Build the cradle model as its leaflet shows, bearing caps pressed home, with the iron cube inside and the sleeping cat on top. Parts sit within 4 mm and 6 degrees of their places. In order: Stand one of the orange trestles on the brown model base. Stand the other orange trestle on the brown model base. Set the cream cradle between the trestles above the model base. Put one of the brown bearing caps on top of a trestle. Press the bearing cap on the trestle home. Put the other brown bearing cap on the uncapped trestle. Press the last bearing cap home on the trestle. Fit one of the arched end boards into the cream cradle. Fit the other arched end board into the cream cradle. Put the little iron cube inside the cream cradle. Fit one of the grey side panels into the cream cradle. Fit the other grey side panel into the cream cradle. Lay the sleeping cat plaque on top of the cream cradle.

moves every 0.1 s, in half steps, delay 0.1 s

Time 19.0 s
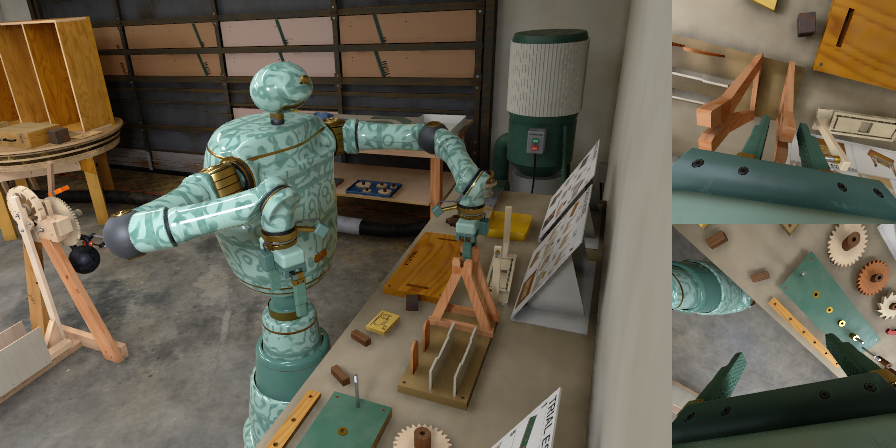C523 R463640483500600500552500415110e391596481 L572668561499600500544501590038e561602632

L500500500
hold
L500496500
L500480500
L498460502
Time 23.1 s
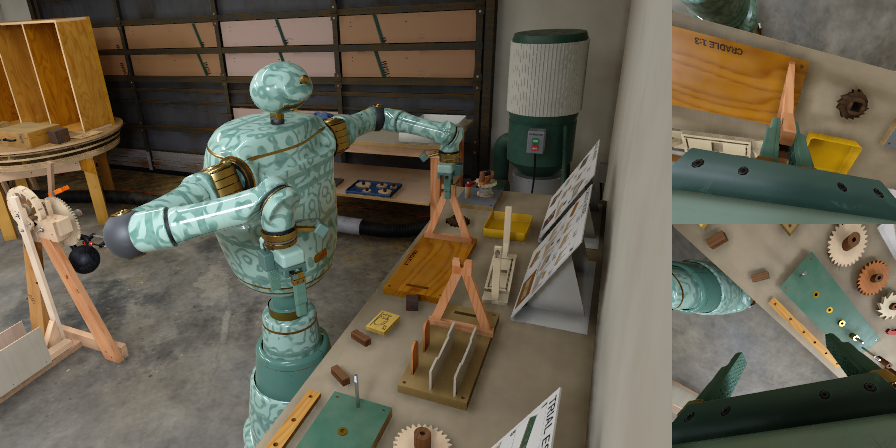C523 R463640483500600500552500415110e391596481 L581668678500600500544500590012e524605723

L500502500
L500502500500500500522
hold
hold
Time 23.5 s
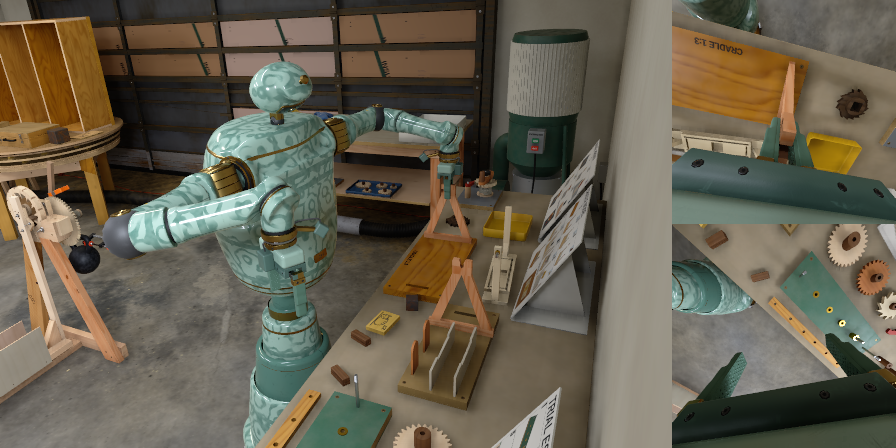C523 R463640483500600500552500415110e391596481 L581668678500600500544500590026e524605723

hold
L498496500
L498476500
L500452500
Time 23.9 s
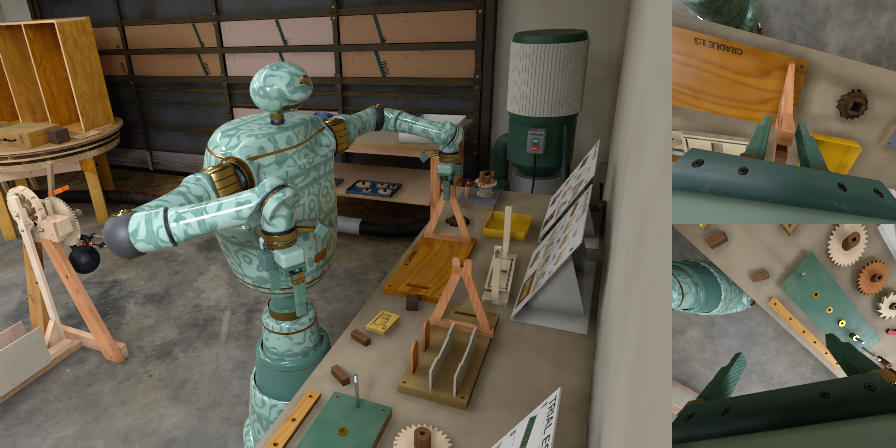C523 R463640483500600500552500415110e391596481 L581667678500600500544500590034e524605723

L506430496
L512416486
L509420460
L502432432
